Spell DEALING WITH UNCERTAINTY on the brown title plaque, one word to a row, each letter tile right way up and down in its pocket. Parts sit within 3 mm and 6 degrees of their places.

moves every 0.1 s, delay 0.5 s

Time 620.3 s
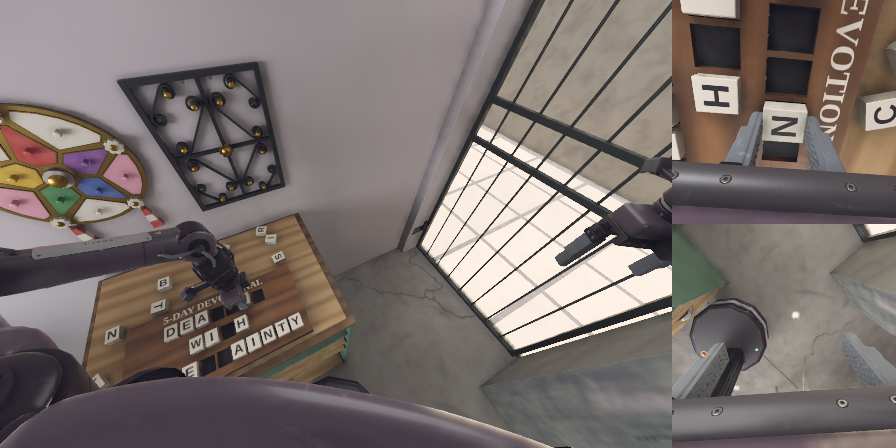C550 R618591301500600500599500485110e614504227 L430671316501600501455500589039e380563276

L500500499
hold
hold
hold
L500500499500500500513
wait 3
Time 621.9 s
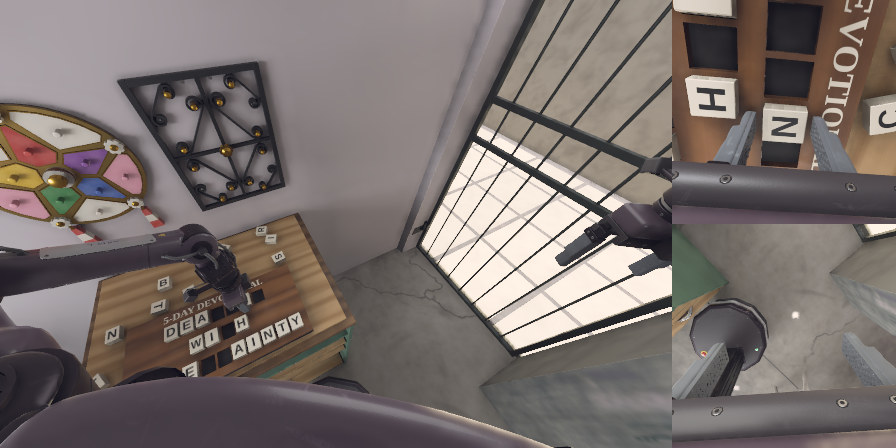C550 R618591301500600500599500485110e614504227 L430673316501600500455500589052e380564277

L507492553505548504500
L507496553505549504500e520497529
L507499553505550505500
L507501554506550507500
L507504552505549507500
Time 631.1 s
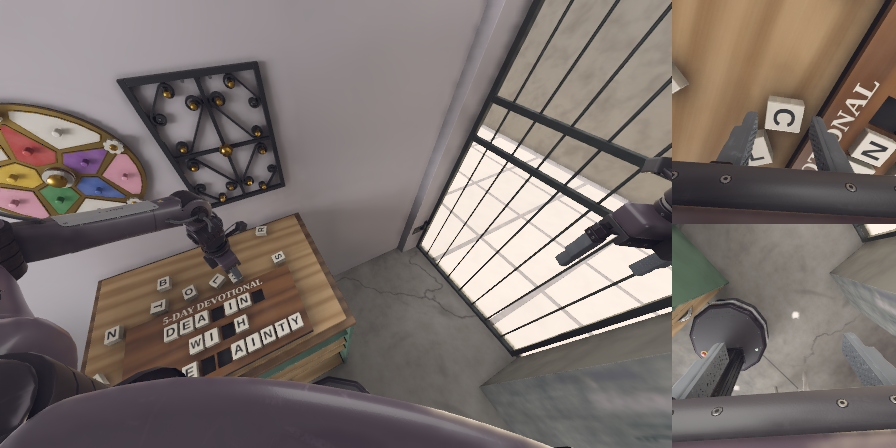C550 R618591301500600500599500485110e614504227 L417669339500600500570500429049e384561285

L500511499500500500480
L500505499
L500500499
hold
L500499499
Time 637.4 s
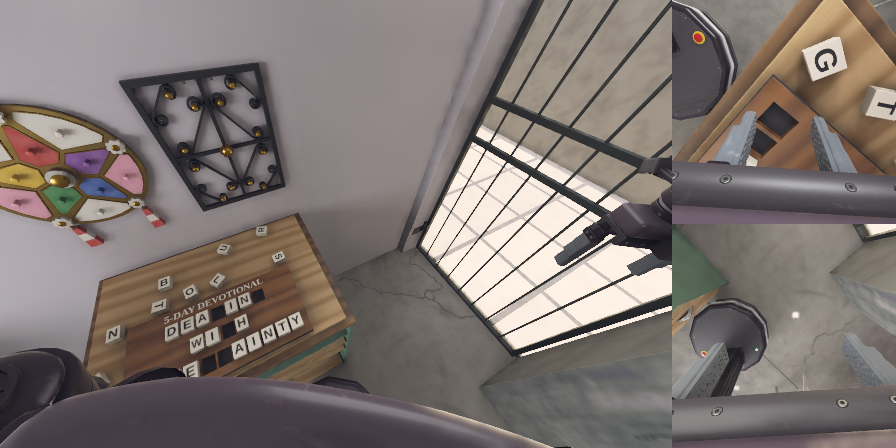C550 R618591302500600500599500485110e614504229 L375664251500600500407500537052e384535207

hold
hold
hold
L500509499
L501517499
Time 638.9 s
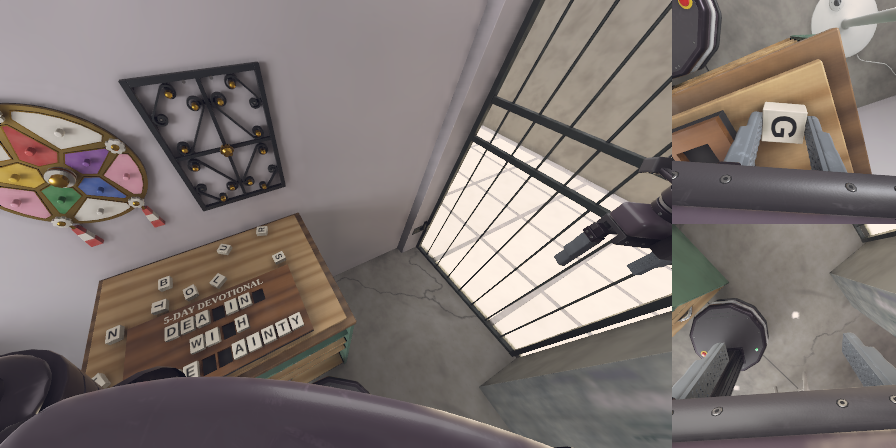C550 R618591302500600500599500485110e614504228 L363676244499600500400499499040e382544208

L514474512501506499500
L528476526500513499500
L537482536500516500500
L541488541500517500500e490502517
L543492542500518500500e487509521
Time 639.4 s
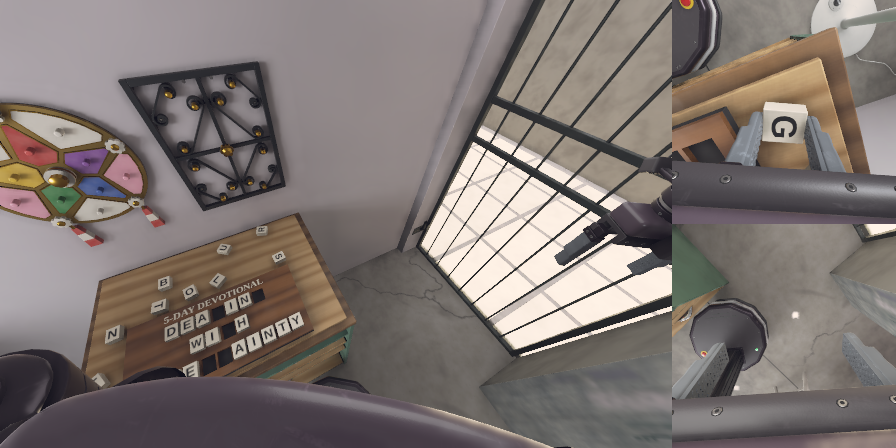C550 R618591302500600500599500485110e615504228 L363673244499600500400499499039e383542207

L543494542500518500500e484513529
L543495541500517500500e483514537
L543497542500517500500e483517545
L543499542500518500500e486523550
L543499542500518500500e489523556
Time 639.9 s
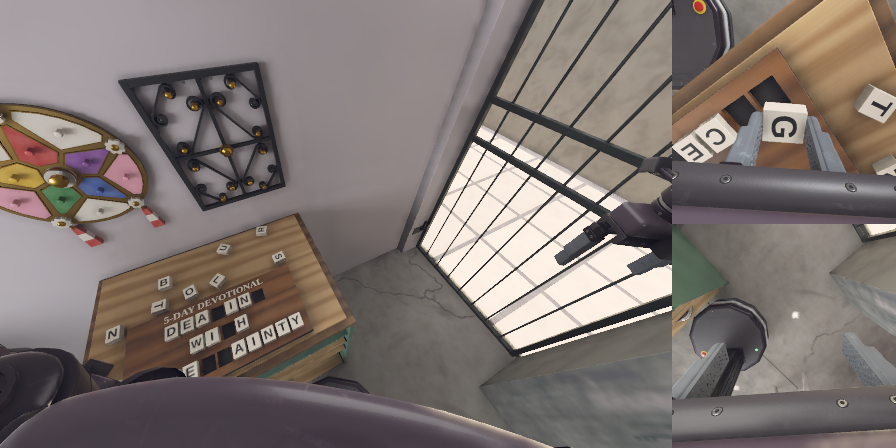C550 R618591302500600500599500485110e614504228 L380663262500600500403500525039e382538210

L544500541500517499500e495521561
L543501543501517500500e501519566
L543504541500518500500
L543504541500518500500
L542506540500516500500
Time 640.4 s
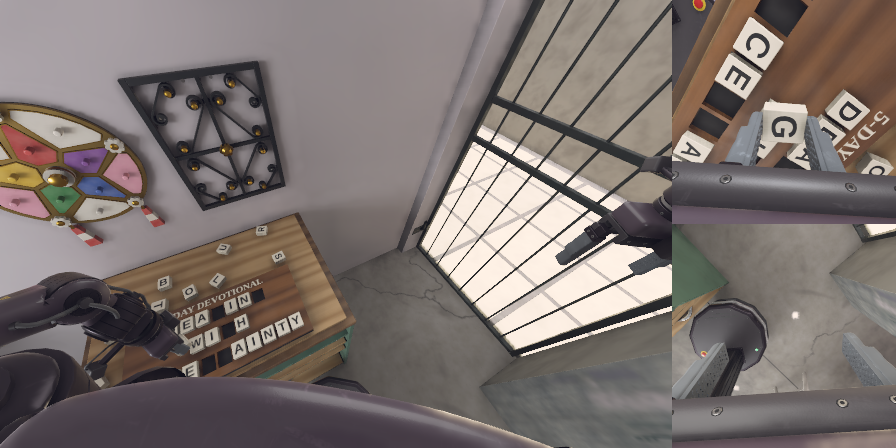C550 R618590302500600500599500485110e614503228 L404661286500600500417500556039e373546231

L538508536501515500500
L530508528501512500500e521509540
L520507518500509500500e517506528
L509503509e509503514
L502501501e503500505
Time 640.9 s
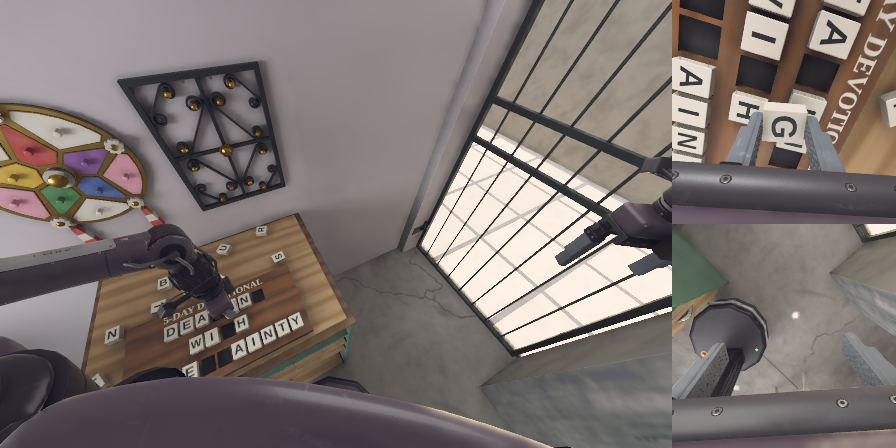C550 R618591301500600500599500485110e614504227 L428663309500600500441500581039e375558266

L499500499501500499500
hold
L500499499500500500500
hold
hold
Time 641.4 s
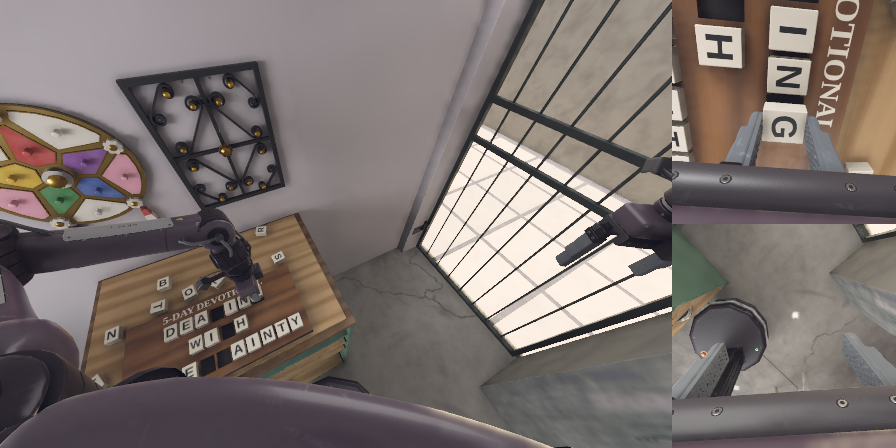C550 R618591301500600500599500485110e614504227 L439667320500600500455500589039e384563285

L499505500
L499511500
L499511499
L499508499
L500506499
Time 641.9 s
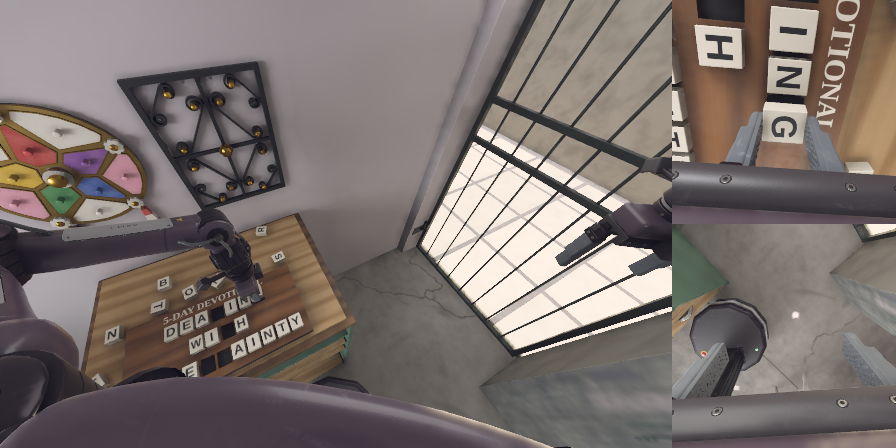C550 R618591301500600500599500485110e614504227 L439667320500600500455500589039e384563285

L500506499
hold
hold
L499500499
hold
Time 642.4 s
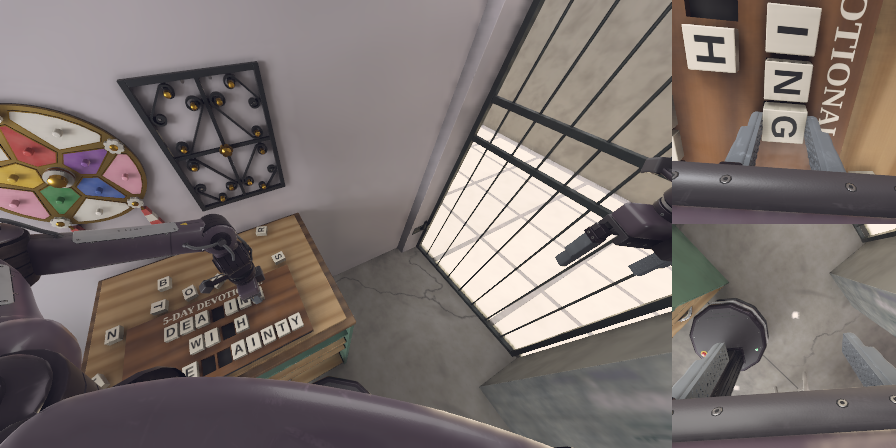C550 R618591301500600500599500485110e614504227 L439671321500600500455500589039e385565286

L499500499500500500513
hold
hold
hold
hold
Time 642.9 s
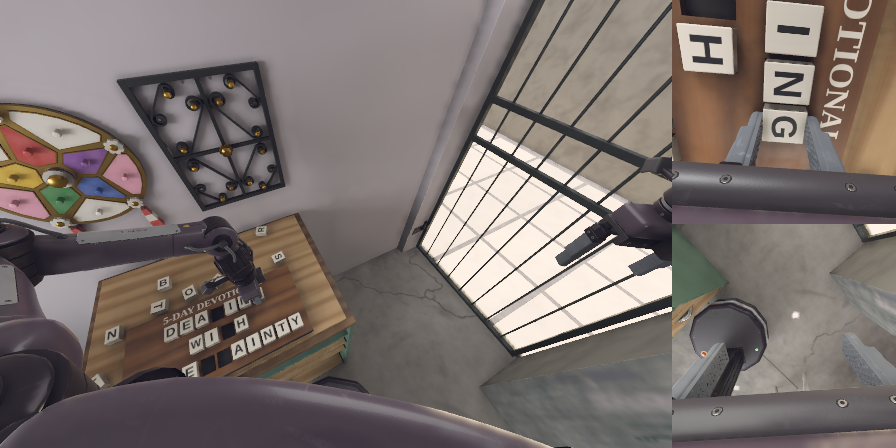C550 R618591301500600500599500485110e614504227 L439673321500600500455500589039e386565286

hold
L501498499
L501491499
L499484503501499500500
L496481519502489500500
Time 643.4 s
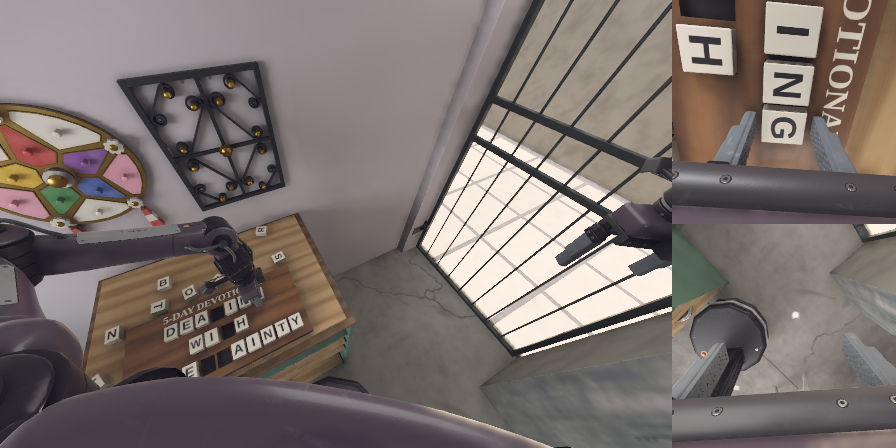C550 R618591301500600500599500485110e614504227 L439673321500600500455500589052e386565286

L493481537504479500500
L491485550505473500500
L490491556505470499500
L489495558505470498500e517502520
L489498559506470498500e519502521
L489500559506470497500e522505522
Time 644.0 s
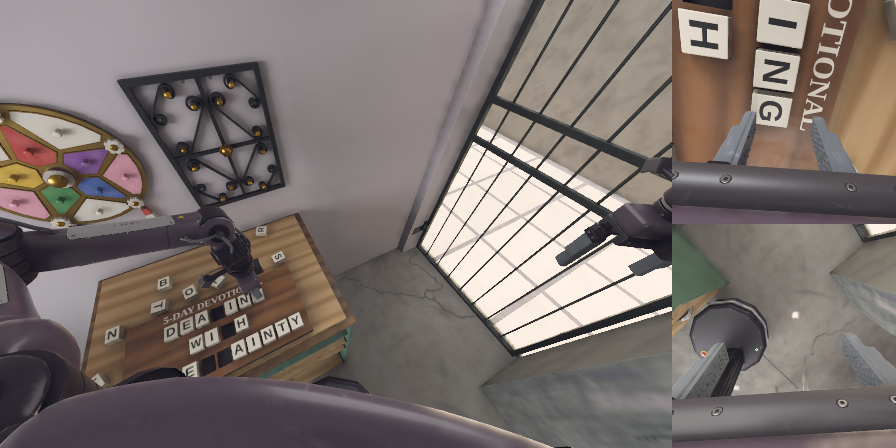C550 R618591301500600500599500485110e614504227 L438666327500600502445498584052e385564286

L489503557506470496500
L489506555506471497500
L490509550506474497500
L493510538505480497500
L495510524503486498500
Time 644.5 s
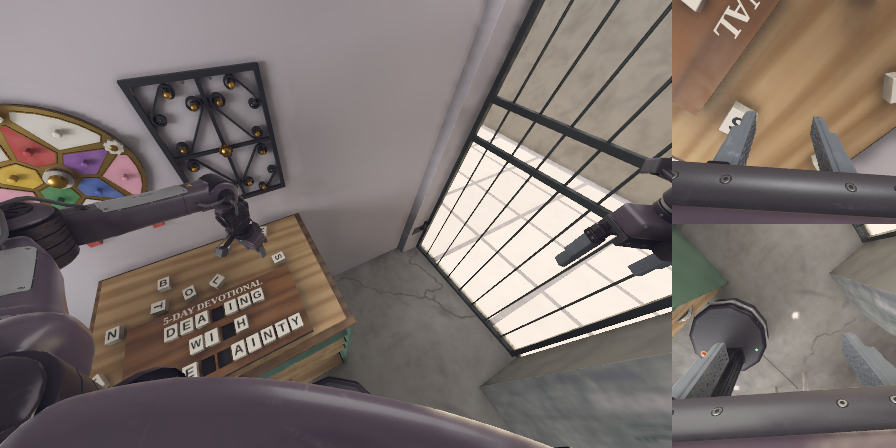C550 R618591301500600500599500485110e614504227 L432663358499599511409494540052e392564294

L497506511502493499500
hold
L500499498501500500500
hold
L500501499
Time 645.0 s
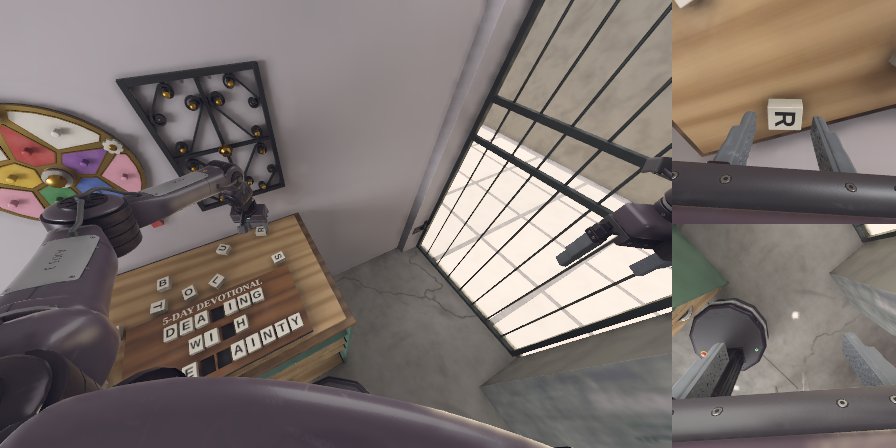C550 R618591301500600500599500485110e614504226 L427668385498598519400499493052e407570305

L500509501
L500517502
L499516501
L499510501501500500477
L499505499
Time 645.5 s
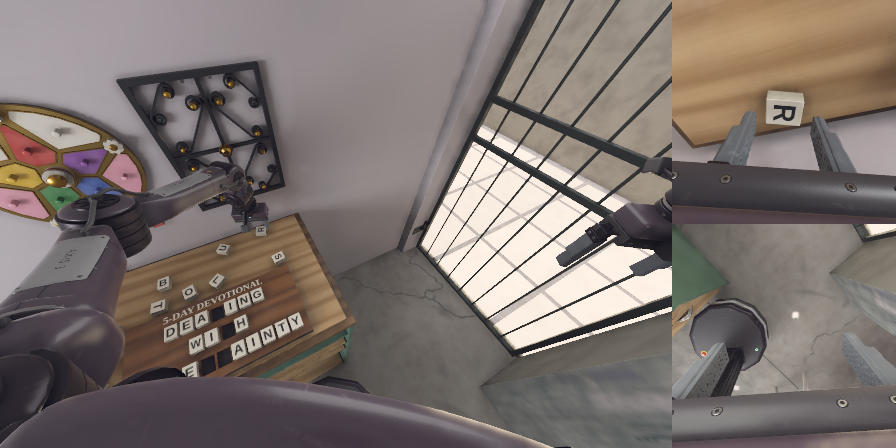C550 R618591301500600500599500485110e614504226 L427669387498598521401500489052e409571306

hold
hold
hold
hold
L500497499
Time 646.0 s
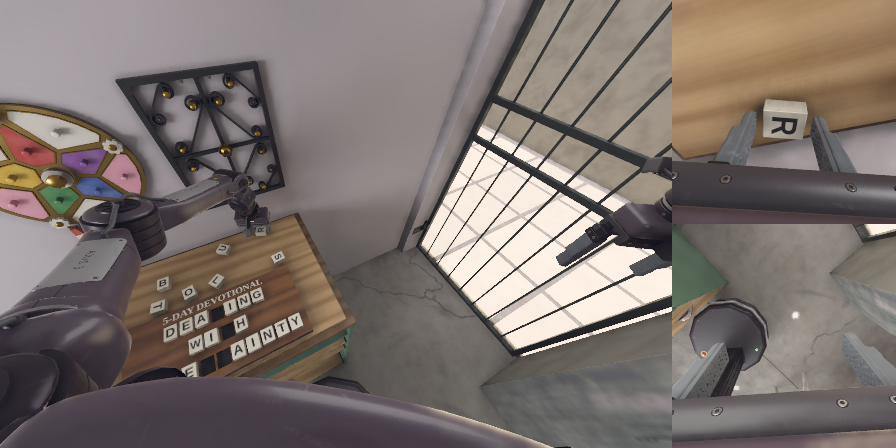C550 R618591301500600500599500485110e614504226 L427676388498598521401500489052e413575307

L500487499
L499477495499501500500
L498474477498507500500
L497476458499513500500
L494481445499517500500
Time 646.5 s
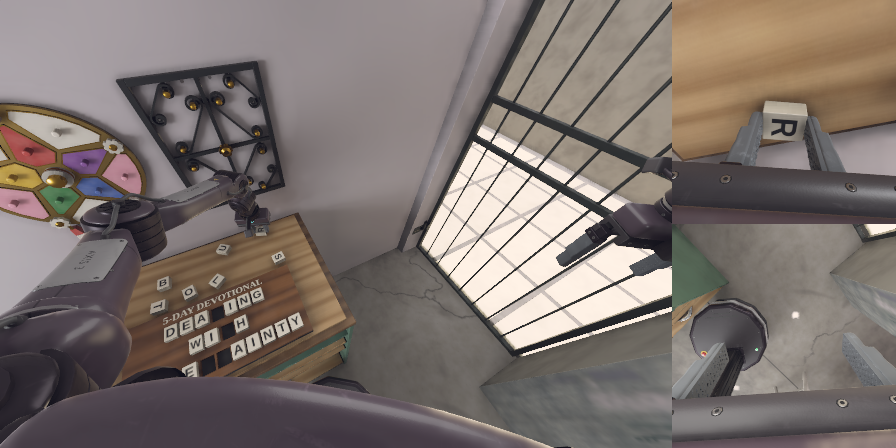C550 R618591301500600500599500485110e614504226 L427676388498598521401500489039e414575307

L493487437498519500500
L494492434498519500500
L495494434498519500500
L495496434498520500500
L495498434498520499500
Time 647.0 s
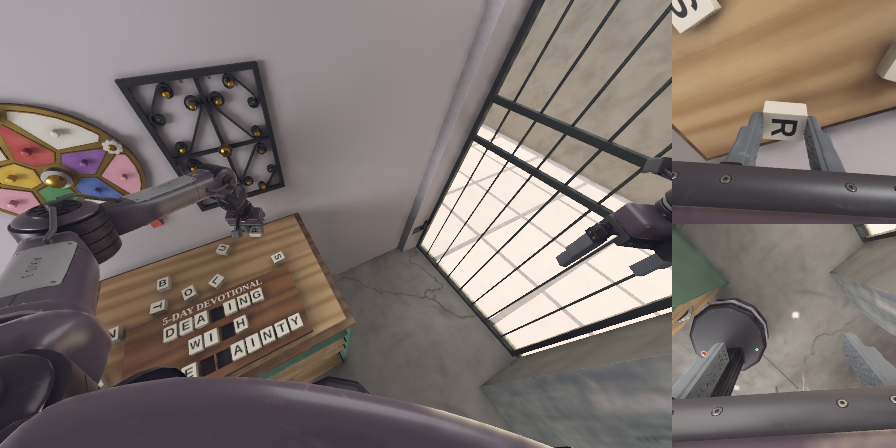C550 R618591301500600500599500485110e614504226 L426664376500598520400499503039e400569300

L495499434499520499500
L494500434500520499500
L494501434500519499500
L495502435500519499500
L495503436500519499500e496478457
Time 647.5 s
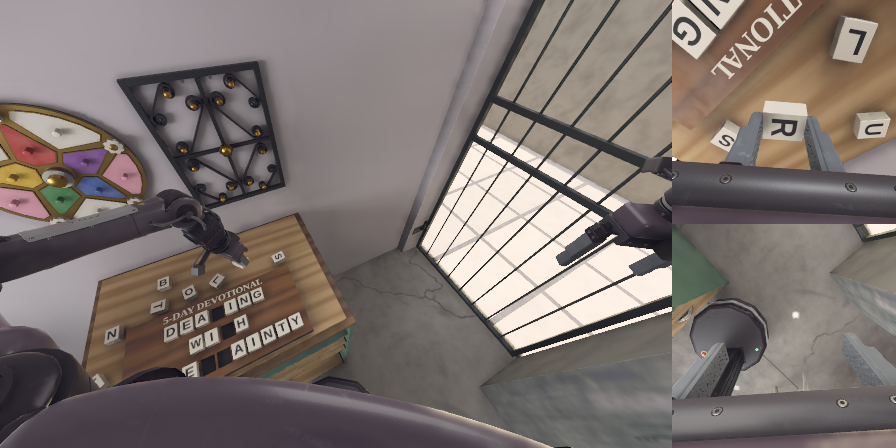C550 R618591301500600500599500485110e614504227 L423661341506598517408499539039e380563277

L495505436500519499500e500479459
L495507439501518499500
L495508443501517499500
L496508456501514499500
L497508470501510499500
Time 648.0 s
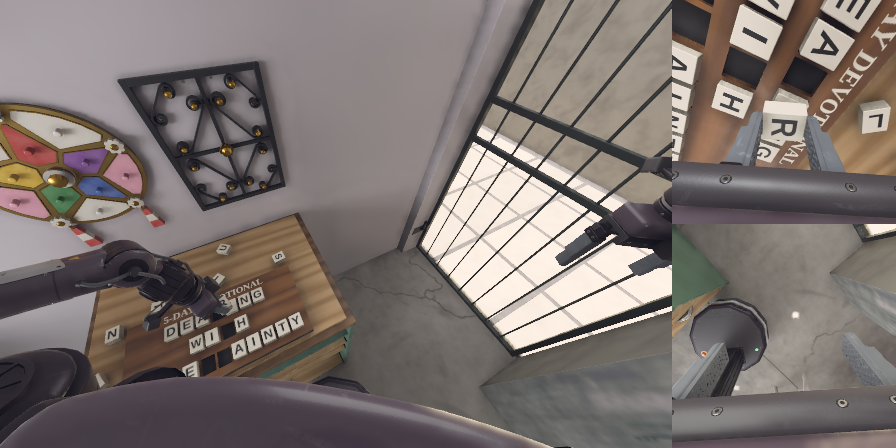C550 R618591301500600500599500485110e614504227 L420661305513598513429500570039e372552251

L498505484
L499501495500501500500
hold
hold
L501506499
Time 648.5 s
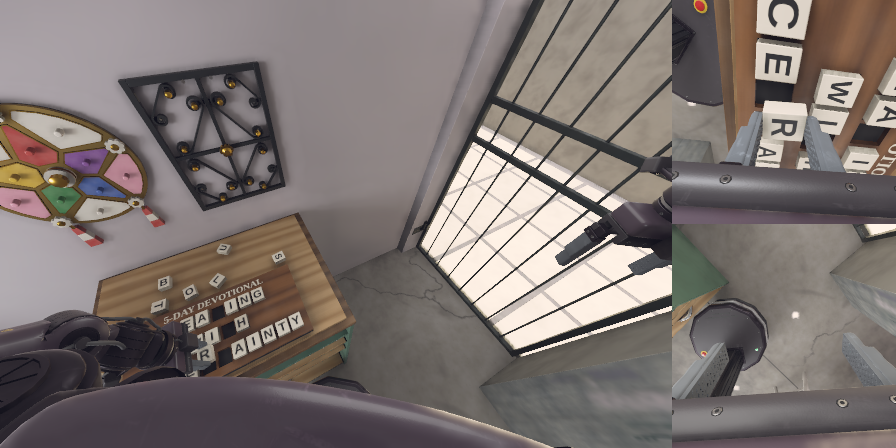C550 R618591302500600500599500485110e614504228 L418665277518598510453500588039e373540234

L501512499500501500500
L500511500
L500508500
L500507499
L500507499
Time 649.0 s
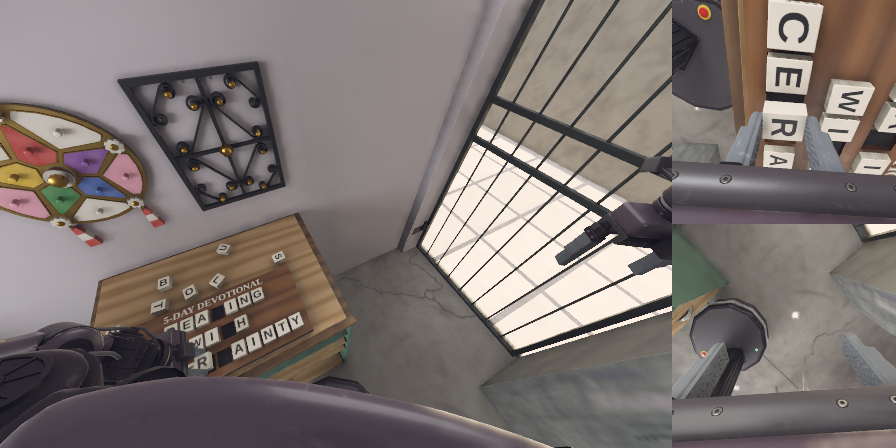C550 R618591302500600500599500485110e614504228 L418667274519598509455500589039e374538233

hold
hold
hold
hold
L500500499501500500513
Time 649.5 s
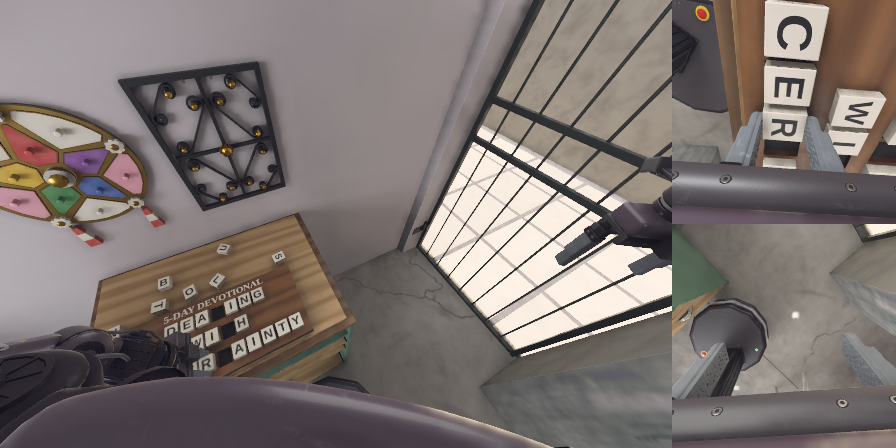C550 R618591302500600500599500485110e614504228 L418672274519598509456500590039e373542238

hold
hold
hold
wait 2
L500496499
L500488499e502495488
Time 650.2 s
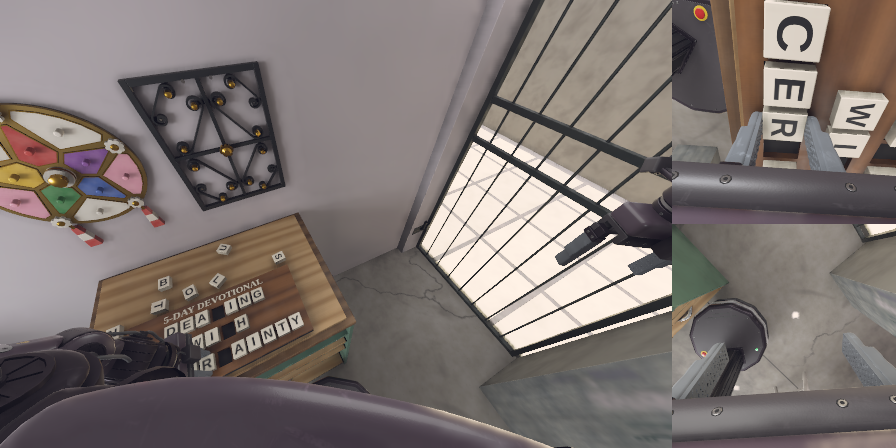C550 R618591302500600500599500485110e614504228 L418673274519598510456499590039e372542239

L492482506501508501500
L477480516502522504500
L464484525503533507500
L456490532504538508500
L453495535503540507500
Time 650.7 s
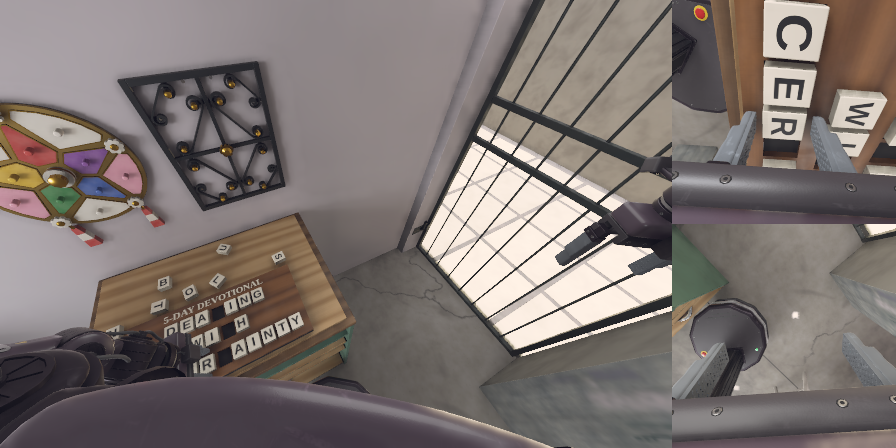C550 R618591302500600500599500485110e614504228 L418671274519598510456500590052e373542238

L452498534502541507500
L452500534502541507500
L452502534502541507500
L454506532501540506500
L457509531500538506500
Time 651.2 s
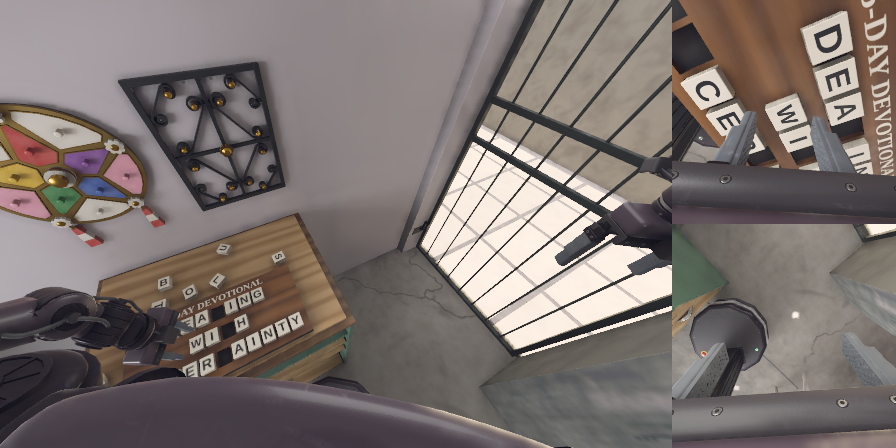C550 R618591302500600500599500485110e614504228 L401663287513599506507493599052e373538235

L464510526499533505500
L474510518499525504500
L485507510500515502500
L494503503500506501500
hold
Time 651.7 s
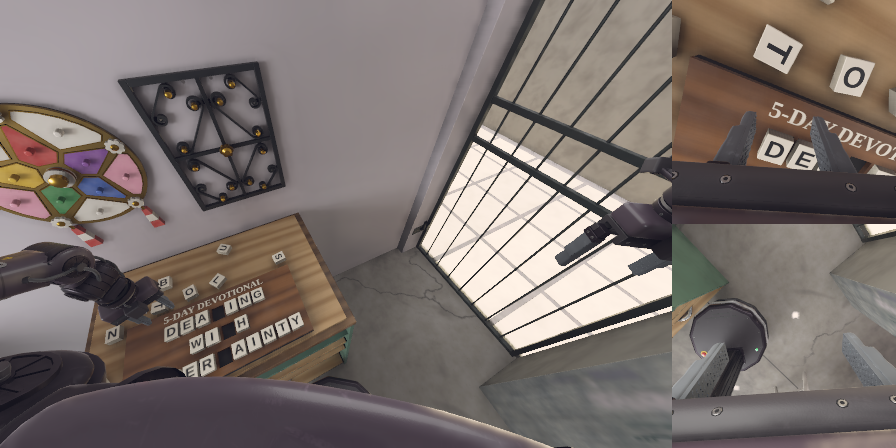C550 R618591302500600500599500485110e614504228 L374665305504600502575495566052e372545247

L501499499501500501500
hold
hold
L500508499
L500516499
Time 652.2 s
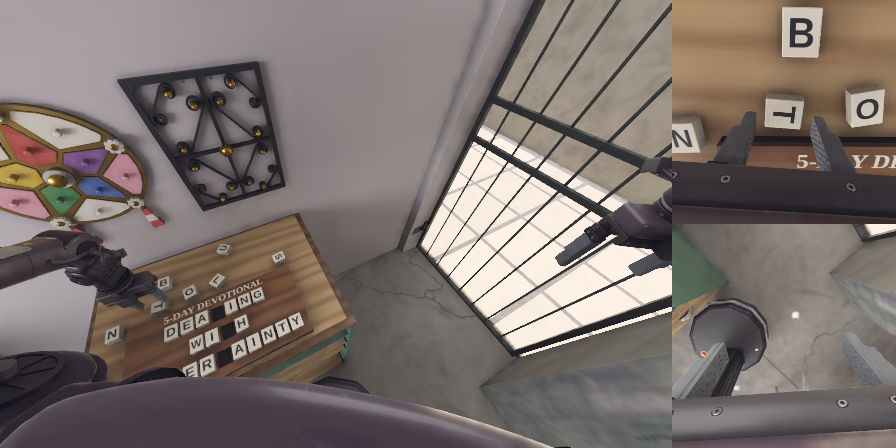C550 R618591301500600500599500485110e615504227 L364670313501600499593500538052e373553255

L501516499
L501510499500500500477
L501505498
hold
hold
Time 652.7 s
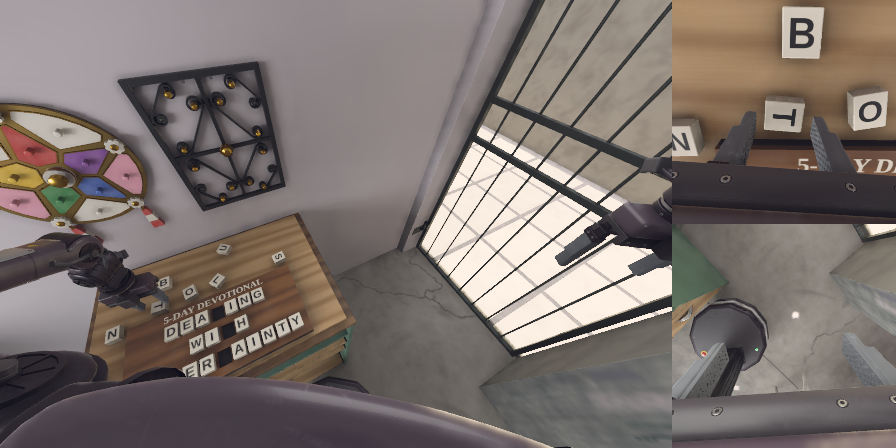C550 R618591301500600500599500485110e614504228 L364672313500600500593500538052e373553256

hold
hold
L500497500
L500487499
L503477498500497500500
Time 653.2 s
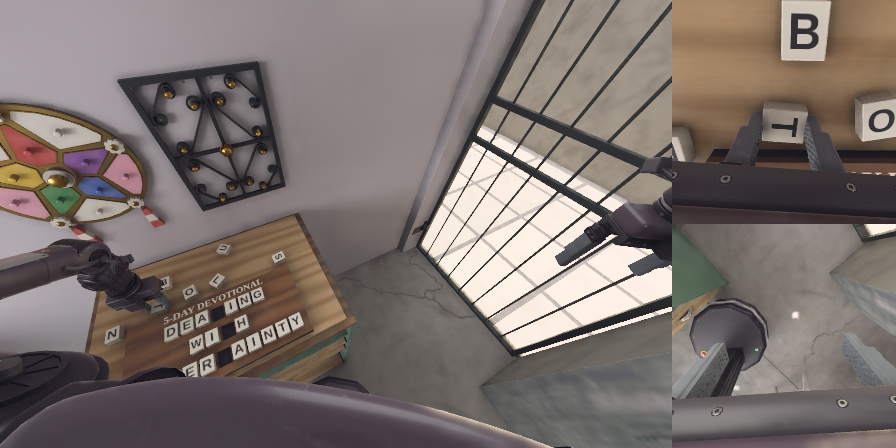C550 R618591301500600500599500485110e614504227 L364676313500600500593500538039e373556258

L517472494500485500500
L532472490500472500500
L544478486500463500500e498489483
L552485483500460500500
L555492483500459500500
L555497482499458499500
